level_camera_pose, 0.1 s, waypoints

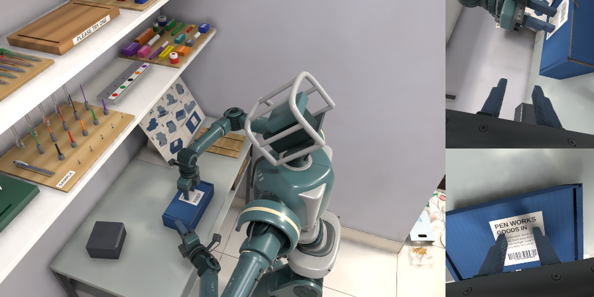R -152 1152 964, -3 100 1, 37 1 93, 40. L -169 1091 752, -54 8 84, 9 100 -4, 40. Base. Camera 1984, -1 68 73, 100 1 0
R462788491497600501537501593040 L458773438446508584509600496040 B500500500

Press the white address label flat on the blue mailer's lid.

R462786491492600502537501593040
